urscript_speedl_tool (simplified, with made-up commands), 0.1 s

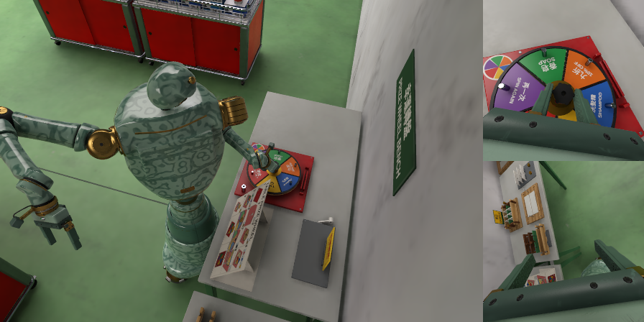R -531 997 400, 20 84 -50, -89 38 27, 110. L 201 1393 992, 49 76 44, 67 0 -75, 38. Base. Camera 1501, 2 81 59, 100 -2 0

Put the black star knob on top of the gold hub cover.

right: speedl(in_tool([0.000, 0.000, 0.000, 0.00, 0.00, 0.00]), a=5)
right: rq_move(0)
left: speedl(in_tool([0.006, -0.004, 0.005, 0.00, 0.00, 0.00]), a=5)
left: rq_move(120)
set_base([0.000, 0.000, 0.00])
